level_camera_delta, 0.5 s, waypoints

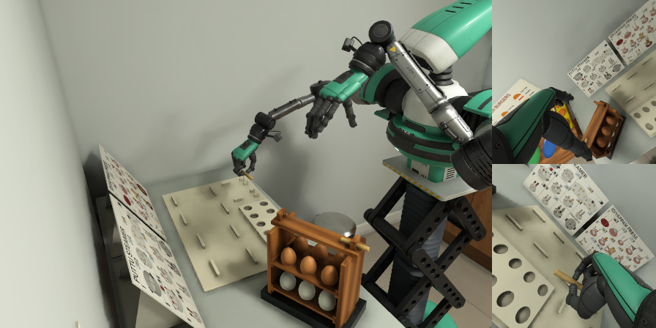R -35 665 1244, -5 100 4, -82 -2 -57, 1, tips 18 34 106, 19 56 108, 6 45 64, -10 42 57, -22 41 52. L 190 317 821, 0 100 0, 94 0 34, 96, tips 15 12 123, 21 -106 124, 4 -106 125, -13 -107 122, -28 -104 102. Base. Camera 829, -2 44 90, 100 4 0

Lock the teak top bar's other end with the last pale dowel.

R510429318503481503499t500503499i501496498m500500500r500499501l501500500 L500500500 B500500500
